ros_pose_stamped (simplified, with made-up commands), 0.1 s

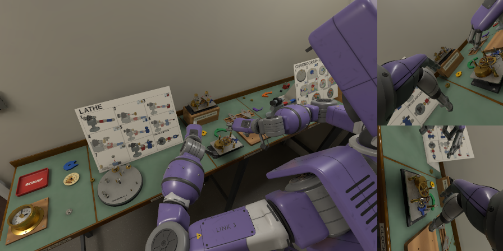R 490 -11 95, 43 -34 -83, 75 65 12, 75, tips 15 -3 126, 19 97 127, 3 77 122, -10 40 66. L 527 205 117, 42 -19 -89, -75 48 -45, 96, tips 15 12 123, 24 -105 124, 6 -106 125, -10 -40 66. Base. Camera 31 498 713, 66 -34 -67, -46 -89 0
right_pose: {position: {x: 0.4901, y: -0.0113, z: 0.0955}, orientation: {x: 0.411, y: 0.864, z: -0.065, w: 0.282}}
right_gripper: {position: 0.0747}
right_thumb: {thumb_x: 0.0148, thumb_y: -0.0027, thumb_z: 0.1256}
right_index: {index_x: 0.0189, index_y: 0.0969, index_z: 0.1267}
right_middle: {middle_x: 0.0034, middle_y: 0.0771, middle_z: 0.1221}
right_ring: {ring_x: -0.0098, ring_y: 0.0403, ring_z: 0.0656}
left_pose: {position: {x: 0.5266, y: 0.2047, z: 0.1173}, orientation: {x: -0.471, y: 0.850, z: -0.189, w: 0.140}}
left_gripper: {position: 0.0960}
left_thumb: {thumb_x: 0.0151, thumb_y: 0.0123, thumb_z: 0.1230}
left_index: {index_x: 0.0239, index_y: -0.1054, index_z: 0.1243}
left_middle: {middle_x: 0.0061, middle_y: -0.1062, middle_z: 0.1253}
left_ring: {ring_x: -0.0098, ring_y: -0.0399, ring_z: 0.0659}
base: {forward: 0.0000, left: 0.0000, turn_left: 0.000}

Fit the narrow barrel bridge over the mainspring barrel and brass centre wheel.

right_gripper: {position: 0.0960}
right_thumb: {thumb_x: 0.0151, thumb_y: -0.0117, thumb_z: 0.1232}
right_index: {index_x: 0.0234, index_y: 0.1059, index_z: 0.1243}
right_middle: {middle_x: 0.0064, middle_y: 0.1045, middle_z: 0.1248}
right_ring: {ring_x: -0.0098, ring_y: 0.0403, ring_z: 0.0652}
left_pose: {position: {x: 0.5266, y: 0.2046, z: 0.1172}, orientation: {x: -0.471, y: 0.850, z: -0.188, w: 0.141}}
left_thumb: {thumb_x: 0.0150, thumb_y: 0.0120, thumb_z: 0.1231}
left_index: {index_x: 0.0235, index_y: -0.1056, index_z: 0.1243}
left_middle: {middle_x: 0.0055, middle_y: -0.1062, middle_z: 0.1253}
left_ring: {ring_x: -0.0098, ring_y: -0.0399, ring_z: 0.0658}
base: {forward: 0.0000, left: 0.0001, turn_left: 0.000}
